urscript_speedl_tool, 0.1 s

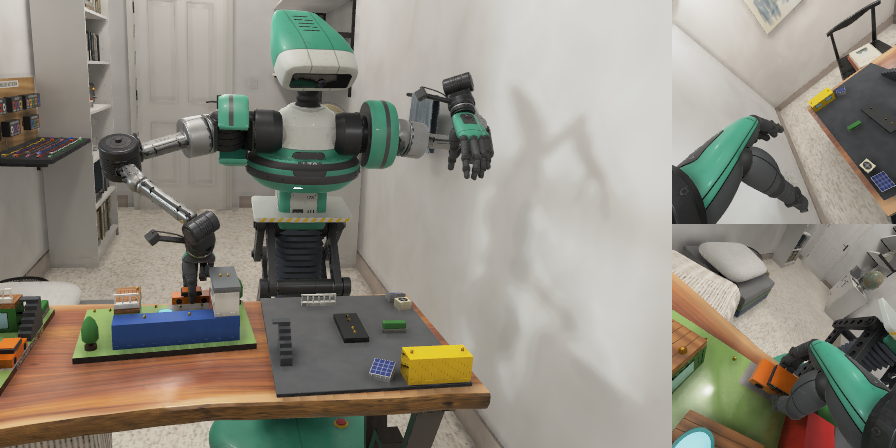R -321 531 1301, -1 100 0, -29 0 96, 32, tips 15 22 124, 23 70 125, 6 70 125, -10 43 56, -22 42 51. L 308 211 1375, -1 100 0, -18 0 98, 96, tips 15 12 123, 21 -106 124, 4 -106 125, -13 -107 122, -28 -104 102. Base. Camera 1336, 1 25 97, 100 -5 0

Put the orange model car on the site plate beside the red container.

speedl(in_tool([0.001, -0.004, 0.013, 0.00, 0.00, 0.00]), a=5) # right
rq_move(208) # right
set_thumb([0.000, 0.000, 0.000]) # right
set_index([0.000, 0.000, 0.000]) # right
set_middle([0.000, 0.000, 0.000]) # right
set_ring([0.000, 0.000, 0.000]) # right
set_little([0.000, 0.000, 0.000]) # right
speedl(in_tool([0.000, 0.000, 0.000, 0.00, 0.00, 0.00]), a=5) # left
rq_move(0) # left
set_thumb([0.000, 0.000, 0.000]) # left
set_index([0.000, 0.000, 0.000]) # left
set_middle([0.000, 0.000, 0.000]) # left
set_ring([0.000, 0.000, 0.000]) # left
set_little([0.000, 0.000, 0.000]) # left
set_base([0.000, 0.000, 0.00])
